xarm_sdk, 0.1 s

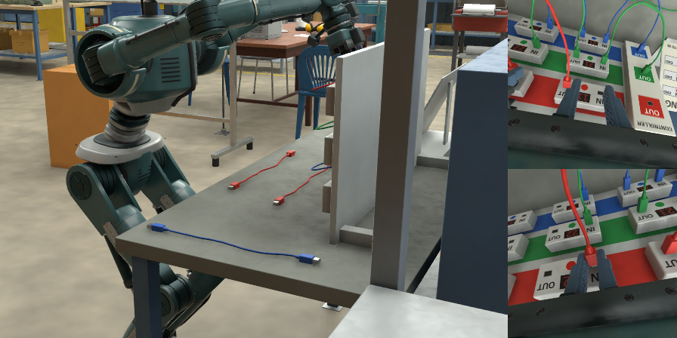R 632 5 300, 45 0 -89, 0 100 0, 15. L 564 163 348, 47 -1 -88, 0 100 -1, 34. Base. Camera 1137 -1523 555, -44 85 -29, 89 46 0
right.set_servo_cartesian([631.6, 5.5, 299.6, -179.8, 26.5, -179.9])
right.set_gripper_position(114)
left.set_servo_cartesian([564.0, 163.2, 348.5, -179.5, 28.3, -179.8])
left.set_gripper_position(261)
base.move(0.0, 0.0, 0.0)

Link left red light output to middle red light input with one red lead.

right.set_servo_cartesian([644.9, 5.1, 299.6, -179.9, 27.0, -180.1])
right.set_gripper_position(0)
left.set_servo_cartesian([564.4, 163.3, 348.2, -179.4, 28.3, -179.8])
